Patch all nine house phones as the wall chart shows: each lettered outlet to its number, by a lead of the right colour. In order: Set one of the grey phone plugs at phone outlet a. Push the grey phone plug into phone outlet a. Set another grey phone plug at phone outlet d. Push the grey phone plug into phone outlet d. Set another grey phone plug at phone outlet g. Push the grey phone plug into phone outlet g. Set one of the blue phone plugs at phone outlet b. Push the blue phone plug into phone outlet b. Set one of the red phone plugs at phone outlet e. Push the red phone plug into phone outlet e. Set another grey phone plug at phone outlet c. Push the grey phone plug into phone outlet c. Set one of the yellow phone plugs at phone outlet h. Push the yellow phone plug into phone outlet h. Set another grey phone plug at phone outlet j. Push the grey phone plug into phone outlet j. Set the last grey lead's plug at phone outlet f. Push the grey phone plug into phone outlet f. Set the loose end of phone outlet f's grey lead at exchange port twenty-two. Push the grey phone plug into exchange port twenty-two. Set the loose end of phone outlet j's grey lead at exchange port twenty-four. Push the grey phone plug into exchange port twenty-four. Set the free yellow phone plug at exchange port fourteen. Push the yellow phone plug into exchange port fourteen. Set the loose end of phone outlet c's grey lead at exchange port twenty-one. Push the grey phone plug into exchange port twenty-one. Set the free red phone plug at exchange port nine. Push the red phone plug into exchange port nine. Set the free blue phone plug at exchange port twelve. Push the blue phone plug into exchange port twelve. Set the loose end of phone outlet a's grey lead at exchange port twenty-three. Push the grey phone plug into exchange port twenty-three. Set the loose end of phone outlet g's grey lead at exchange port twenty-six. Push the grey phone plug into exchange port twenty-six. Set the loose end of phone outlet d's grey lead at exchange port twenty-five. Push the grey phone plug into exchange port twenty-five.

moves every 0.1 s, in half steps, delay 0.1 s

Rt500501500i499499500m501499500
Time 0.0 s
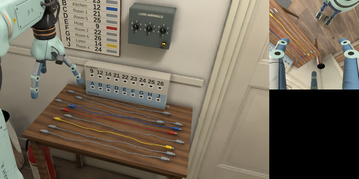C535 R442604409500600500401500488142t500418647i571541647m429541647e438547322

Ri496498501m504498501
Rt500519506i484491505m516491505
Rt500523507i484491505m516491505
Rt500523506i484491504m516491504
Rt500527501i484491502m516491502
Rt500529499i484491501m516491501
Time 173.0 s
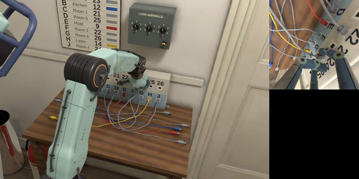C535 R517674506515587547522451584031t500525611i520511646m480511646e469592403

Ri494496501m507497501
hold
Ri493496501m507496501
Ri492496499m507495499
Ri494497499m506496499
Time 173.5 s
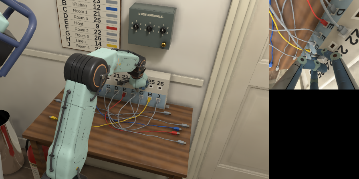C535 R517674505515587547522451584022t500525611i514508648m486508648e469591403

hold
Ri495498499m506498499
Ri493497497m508498498
Ri491496496m510498497
Ri489496495m512498496
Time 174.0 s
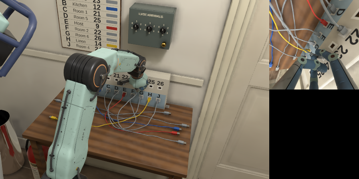C535 R517674506515587547522451584017t500525611i511505648m490505648e469591403

Ri488496493m512499494
Ri487497493m512500494
hold
R503500503
R506500505
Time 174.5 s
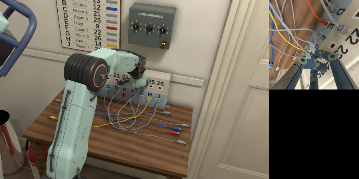C535 R517674506515587547522451584015t500525611i509505647m490505648e469591403

R506500508
R505500512t500500499i498503500m503502498
R504500514t500500497i498506501m504504498
R502500515t500500497i496511502m505508499
R504498514i497512502m507510499
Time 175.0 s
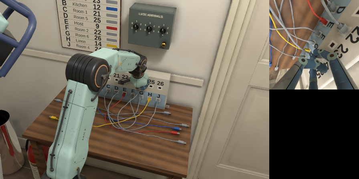C535 R518674507515587546522451585014t500525609i510500646m489501646e470593405

R506496514i499513503m507510500
R504498514i501514503
R496500513
R498504511
R502506510
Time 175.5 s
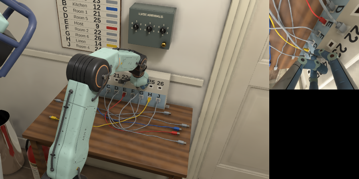C535 R518674508515587546522451585015t500525608i510502647m489504647e471593405

R502504504
R500502500
R499502501
R499500504
hold
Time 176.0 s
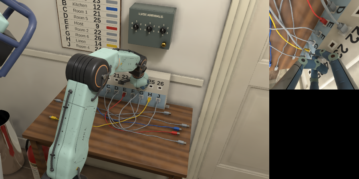C535 R518674507515587547522451584017t500525608i511505647m490508648e470592405

Ri496499499m503495498
Ri506504499m493503499
Rt500500501
Ri505506499m495507499
Rt500500502i509506501m496509499
Rt500500503i506503502m493508501
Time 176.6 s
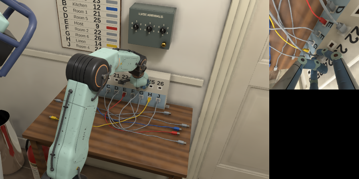C535 R518674508515587547522451584025t500525608i515508646m484509646e470593405

Rt500500502m495503502
Ri501500500m497499501
Ri500500499m500497500
hold
Ri501501500m500498500
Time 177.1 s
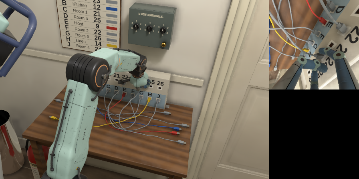C535 R518674508515587547522451584033t500525611i520511647m479514647e470593405

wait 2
R481484494500498500500
R460470485500494500500
R438468476500486500500
R422476473499476501500
R409496469499466501500
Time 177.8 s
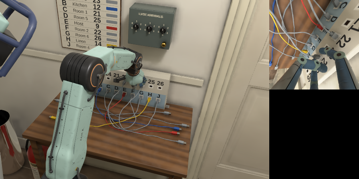C535 R510669505513587548517450585034t500525611i521512647m479512647e467589400

R399516466499458501500
R396526466499454501500
R399532468497452503500
R405534471496450502500
R408532471499450501500
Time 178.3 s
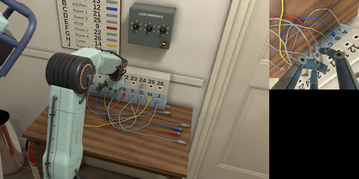C535 R483673496494587548484452586034t500526611i521512647m479512647e461585390

R409532472499450501500
R411532474496450502500
R409532475496450502500
R407534475499450501500
R404534475499450501500
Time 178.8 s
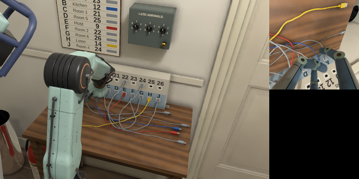C535 R455682488472589537444453568034t500525611i521512647m479512647e460585390

R402534474497450500500
R398532476497452500500
R397532477499456501500
R404530481499462501500
R414528485499470501500
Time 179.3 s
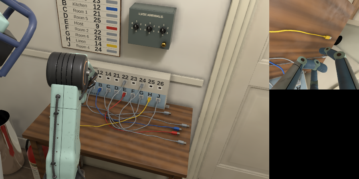C535 R429691482460589522421455541034t500525611i521512647m479512647e458587396

R429522490499480501500
R443516492500488500500
R468508493500494500500
R490502496
hold
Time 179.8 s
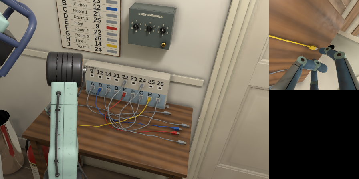C535 R412696479458589514415455527034t500526611i521512647m479512647e455589401

hold
R500526503500498500500
R497550506
R497554506
R500542503
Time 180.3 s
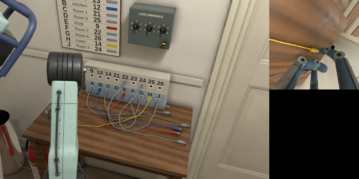C535 R412701479457589513415455526034t500526611i521512647m479512647e454591405

R501524499501498501500
hold
R500502500500500500500
hold
hold
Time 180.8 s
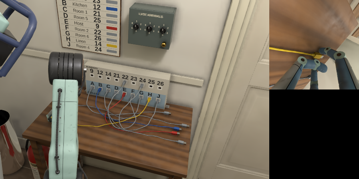C535 R412707480457589513415455526034t500525611i521512647m479512647e453593409

Ri492496499m498501499
Ri487493494
Ri500499499m506496501
R500500500i500499501m514492494
Ri490494496m509495496
Ri487492492m506496500
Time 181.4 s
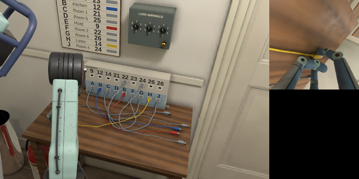C535 R412707480457589513415455526024t500525611i516509646m486508644e453593409

Ri493496500m513493493
Ri486494491m515494491
Ri485496491
Ri484496490m511499494
Ri485497492m512501495
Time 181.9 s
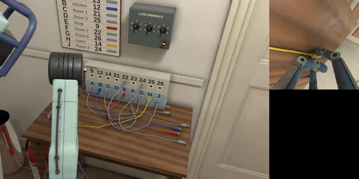C535 R411707480457589513415455526018t500526611i512503643m486502642e453593409

Rm512502495
R500496500t500500498
R506472500500506500500i485496492
R510444501500514500500
R514418496500524500500
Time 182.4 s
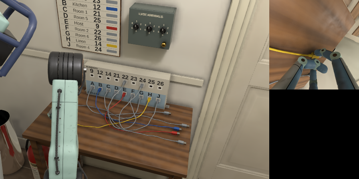C535 R412703480457589515416455529019t500525609i511503643m486504643e454592407

R517402496500536500500
R526400501500544500500
R537406509500550500500
R551428521500552500500
R564452533500552500500
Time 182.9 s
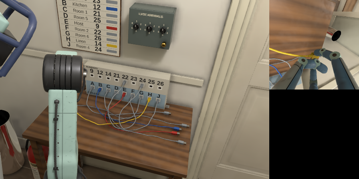C535 R420678481466589530433454558018t500525609i511502643m485505643e457584387

R570474542500554500500
R572490543499552499500
R572496546500552497500
R575498548501554499500
R576498550501554499500
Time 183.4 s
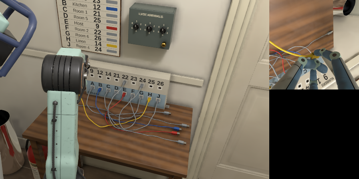C535 R440672492484589542469455583019t500525609i511502643m485505643e458583385

R579498552501554499500
R582500558500552497500
R582500561500550497500
R574502564501542499500
R563506565501534499500
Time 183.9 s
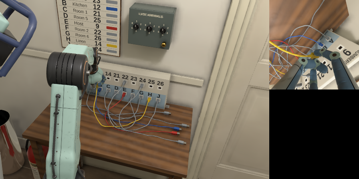C535 R463671507506589545511455588018t500525609i511502643m485505643e458587395

R543512560501520499500
R524514551501510499500
R513510530
hold
R500500500
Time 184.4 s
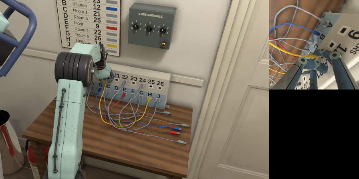C535 R472674520513589544523454586019t500525609i511502643m485505643e459593409

hold
hold
hold
R492490476500494500500
R480482450500484500500
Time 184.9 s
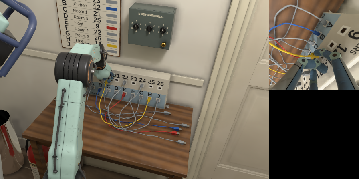C535 R472674519513589544522454586018t500525609i511502643m485505643e459593409

R461484433500472500500
R443498432499462501500
R432512441499454501500
R425522452499448501500
R427526459497448500500
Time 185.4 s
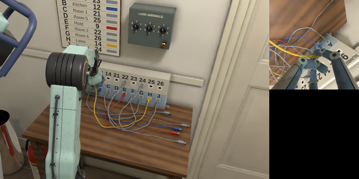C535 R457673503498589546493454588019t500525609i511502643m485505643e459586394

R429526463497448500500
R430524464499446501500
R432524465499446501500
R433528467499448501500
R433534467499448501500
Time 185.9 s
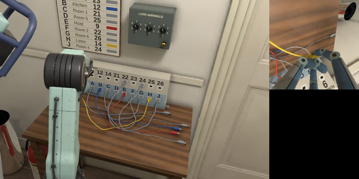C535 R437680493477589539451455575018t500525609i511502643m485505643e458585391

R435540468499446501500
R438548471499446501500
R441560473499448501500
R443568473499452501500
R451566477499460501500
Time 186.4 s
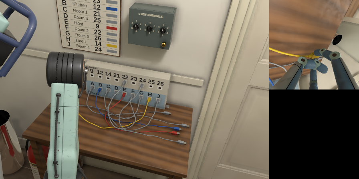C535 R420693484461589522422455544019t500525609i511502643m485505643e456588398

R461560481499468501500
R471548485500480500500
R477536490500490500500
R487518494
hold
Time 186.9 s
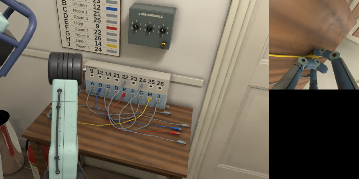C535 R410707480457589513415455526018t500525609i511502643m485505643e453593408

R500500500501500501500
hold
hold
Ri503503498m494504499
Ri506504499
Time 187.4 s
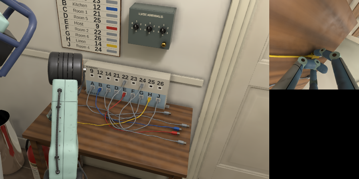C535 R410707480457589514415455526019t500525609i511502643m485505643e453593409

Rt500500501m494504499
Ri506504498m493504499
Rt500500502i509507502m494504502
Ri508507504m498503503
Ri503505504m502501503
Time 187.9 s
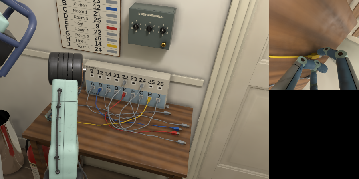C535 R410707480457589514415455526034t500526611i521509642m475512643e453593409

Ri501503503m502501503
Ri500501502
hold
hold
hold
R500482500
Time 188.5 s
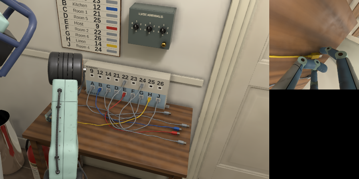C535 R410707480457589514415455526037t500526611i523513646m477513646e453593409

R500466500
R500460500
R500462500
R500478500
R500492500
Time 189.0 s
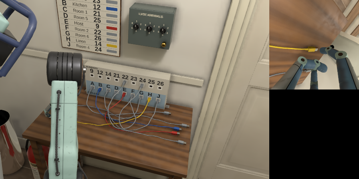C535 R410699480457589514415455526036t500525611i523513646m477513646e454590404

hold
hold
R506492500
R511486499
R510490501
hold
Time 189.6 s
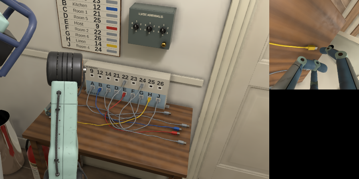C535 R412697480457589514415455526036t500526611i523513646m477513646e454590403

hold
hold
R499524504500478500500
R499546507500460500500
R500552508499466499500
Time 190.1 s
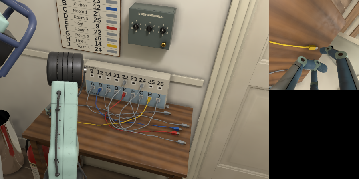C535 R412698480456589511413455520036t500526611i523513646m477513646e454591405

R499542504500482500500
R500526500500492500500
hold
hold
R500500500
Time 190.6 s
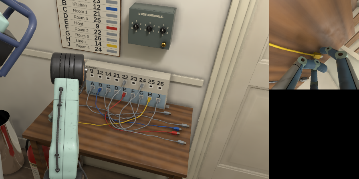C535 R412707481455589502411455505036t500526611i523513646m477513646e453596414

Ri493496501m508496500
Ri489494498m511494497
Ri486492494m514492494
Ri486492493m513492493
Ri486493492m513492492
Ri485495492m514494492
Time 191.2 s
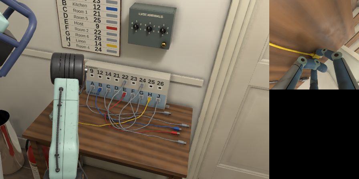C535 R412707481455589503411455505020t500525611i514506644m487506643e453596414

Ri485497492m514497492
Ri486499493
Rm514499493
Rt500500498
hold
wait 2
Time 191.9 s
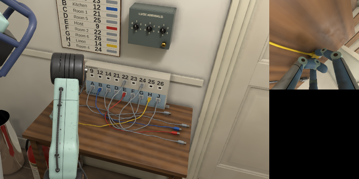C535 R412707481455589503411455505018t500526609i513504643m487503642e453596413

R506474500500506500500
R510444498500514500500
R514418496500526500500
R518408495500538500500
R524406497500546500500
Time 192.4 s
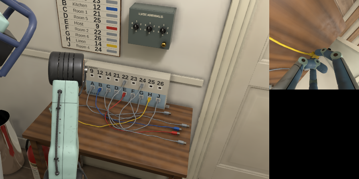C535 R414694481456589509413455519018t500525609i513504643m487503642e455591405

R530410503500550500500
R542428513500550500500
R552448523500550500500
R558468531500552500500
R563484535500552500500
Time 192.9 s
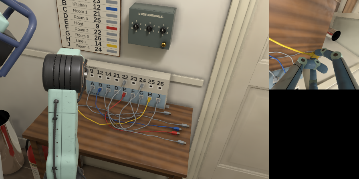C535 R426674484465589529431455556018t500526609i513504643m487503642e458584388

R563494535500550500500
R563496538499552499500
R562498539500552497500
R563498541501552499500
R565498542501552499500
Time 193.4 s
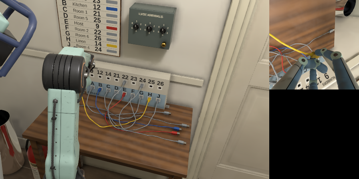C535 R444673494483589541466455583018t500525609i513504643m487503642e458584387

R567496545501552499500
R571498550501550499500
R572498554499548499500
R568502559499544499500
R558506561501536499500
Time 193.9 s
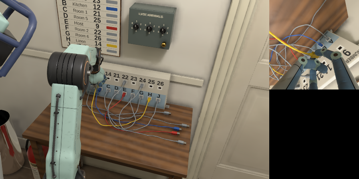C535 R464672508503590544507456589018t500526609i513504643m487503642e459587396

R541510559501522499500
R524512548
R510510531501502499500
hold
hold
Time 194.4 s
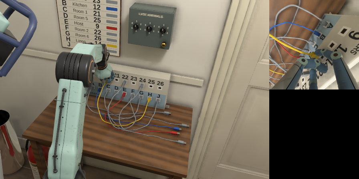C535 R472674520510589544519455587018t500525609i513504643m487503642e460593409

hold
hold
R502498504506498500500
R502498510508496500500
R503500511
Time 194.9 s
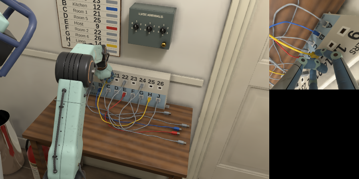C535 R472674520510588546518453586018t500526609i513504643m487503642e460593408

R504500514
R504500514
R504500514
hold
R500500503
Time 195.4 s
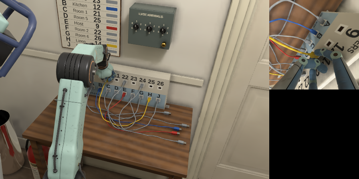C535 R473673523509588547517452586018t500525609i513502642m487501641e460594410

hold
hold
Rt500500499i504503499m496503499
Ri506504499m494504499
Ri506504499m494505499
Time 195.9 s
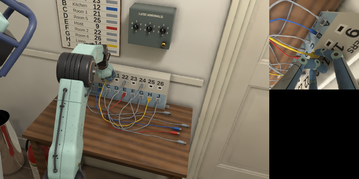C535 R473674523509587548518452586020t500526609i515503641m486502641e460594410

Rt500500501i506504498m494505498
Rt500500502i505506503m494506503
Rt500500503i501504504m499504504
Rt500500502i497501503m503501503
Ri498501503m503500503
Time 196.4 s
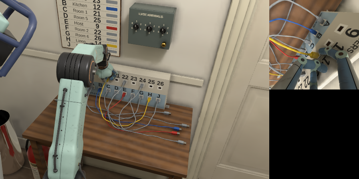C535 R473674523509587548518451586033t500526611i521510644m479510643e460594410

Rm501501503
hold
hold
hold
R495500476
R489500458
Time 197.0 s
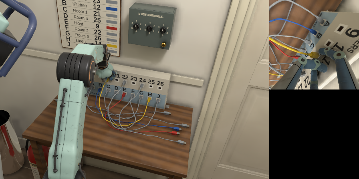C535 R473674523509587548518451586031t500526611i520511646m480511646e460594410

R491498468
hold
hold
hold
Ri493496501m507496501
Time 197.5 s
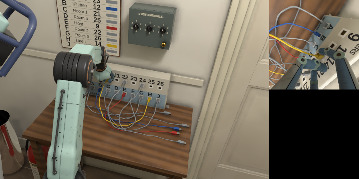C535 R471674518509587548517451586031t500526611i520511646m480511646e460591405

hold
Ri493496501m507496501
Ri493496499m507496499
Ri495497499
Ri496498499m507497498
